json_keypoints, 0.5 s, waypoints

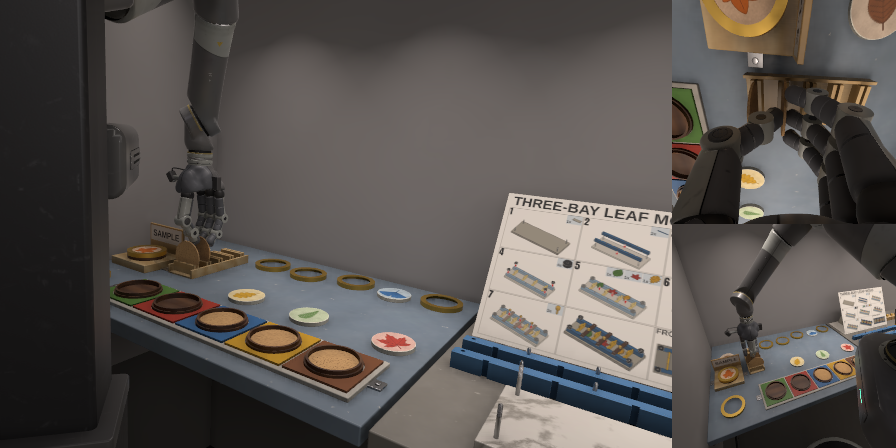R 597 -200 89, 0 0 -100, 68 -73 0, 0, tips 0 -11 176, 30 9 178, 0 10 179, -30 10 178. Base. Camera -583 -176 358, 94 -30 -19, -29 -95 7
{"arm": {"points": [597.3, -200.0, 208.8, 590.6, -192.7, 88.8, 604.2, -207.4, 88.9], "thumb": [0.0, -11.5, 175.9], "index": [30.3, 9.5, 177.5], "middle": [0.0, 10.4, 178.6], "ring": [-30.3, 10.1, 178.4]}, "base": [0.0, 0.0, 0.000]}

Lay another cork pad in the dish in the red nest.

{"arm": {"points": [563.6, -208.6, 264.5, 564.1, -209.0, 144.1, 574.4, -226.1, 145.9], "thumb": [0.0, -2.7, 172.2], "index": [30.3, 7.6, 177.1], "middle": [0.0, 4.6, 176.4], "ring": [-30.3, 5.5, 177.0]}}
